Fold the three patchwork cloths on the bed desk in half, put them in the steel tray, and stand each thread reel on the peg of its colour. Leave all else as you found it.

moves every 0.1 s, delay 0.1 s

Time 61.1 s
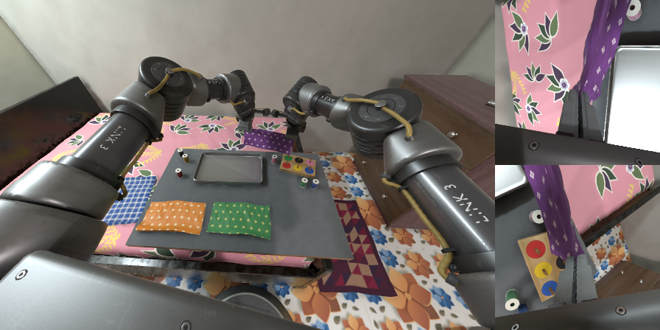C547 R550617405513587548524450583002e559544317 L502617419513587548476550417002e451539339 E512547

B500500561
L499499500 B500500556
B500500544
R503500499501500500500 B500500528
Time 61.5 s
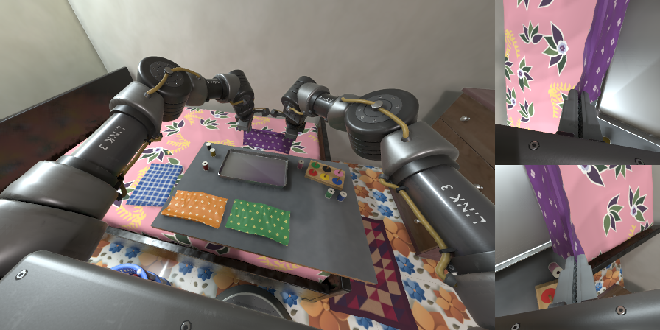C547 R550617405514587548524450583002e560544316 L502618419514587548476550417002e453539339 E512547

L502500499
R503500500 L503500500
R503500500500500500500
hold
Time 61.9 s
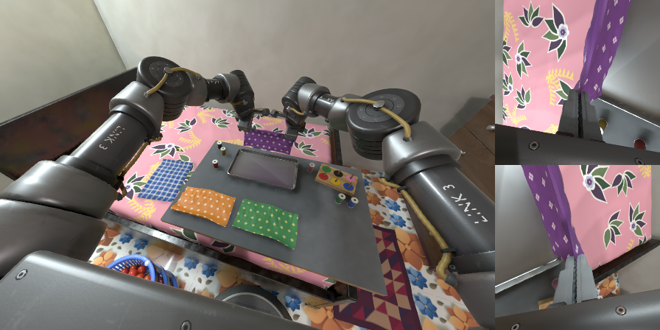C547 R550617405514586548524450583002e562544316 L502617419514587548476550417002e455539340 E512547

L499500499
R499499499
hold
hold
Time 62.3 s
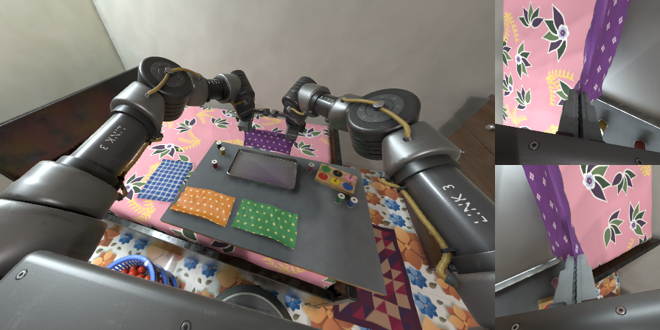C547 R550617405514587548524450583002e562544316 L502618419514587548476550417002e455539340 E512547

R501500500
hold
hold
hold
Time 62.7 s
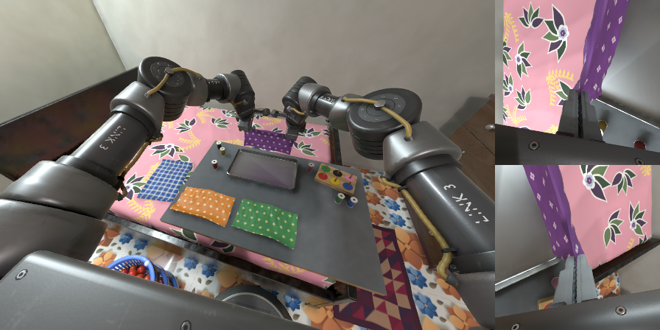C547 R550617405514587548524450583002e562544316 L502617419514587548476550417002e455539340 E512547

hold
hold
hold
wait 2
R500506500 L500506500
